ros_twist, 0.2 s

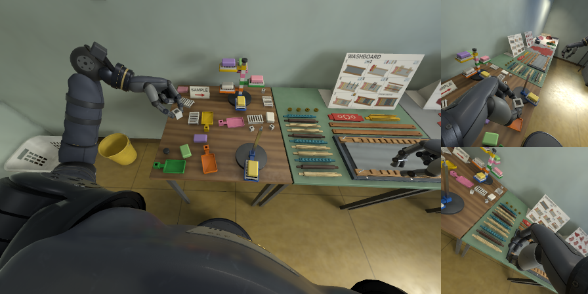R 430 -401 1100, 1 0 -100, 97 26 1, 10, tips 15 34 124, 24 59 125, 6 59 126, -10 40 66, -22 39 59. L 392 257 1146, -32 -63 -71, -89 45 0, 7, tips 14 -32 124, 15 -63 125, 7 -45 63, -10 -43 56, -22 -41 51. Base. Head 18 57. Camera 116 21 1468, 51 17 -84, 31 -95 0

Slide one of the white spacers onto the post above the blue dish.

right_twist: {linear: {x: 0.000, y: 0.000, z: 0.000}, angular: {x: 0.00, y: 0.00, z: 0.00}}
right_gripper: {position: 0.010}
right_thumb: {thumb_x: 0.000, thumb_y: 0.000, thumb_z: 0.000}
right_index: {index_x: 0.000, index_y: 0.000, index_z: 0.000}
right_middle: {middle_x: 0.000, middle_y: 0.000, middle_z: 0.000}
right_ring: {ring_x: 0.000, ring_y: 0.000, ring_z: 0.000}
right_little: {little_x: 0.000, little_y: 0.000, little_z: 0.000}
left_twist: {linear: {x: 0.000, y: 0.000, z: 0.000}, angular: {x: 0.00, y: 0.00, z: 0.00}}
left_gripper: {position: 0.000}
left_thumb: {thumb_x: 0.000, thumb_y: 0.000, thumb_z: 0.000}
left_index: {index_x: 0.000, index_y: 0.000, index_z: 0.000}
left_middle: {middle_x: 0.000, middle_y: 0.000, middle_z: 0.000}
left_ring: {ring_x: 0.000, ring_y: 0.000, ring_z: 0.000}
left_little: {little_x: 0.000, little_y: 0.000, little_z: 0.000}
cmd_vel: {linear: {x: 0.271, y: 0.000}, angular: {z: 0.00}}
head: {pan: 0.00, tilt: 0.00}
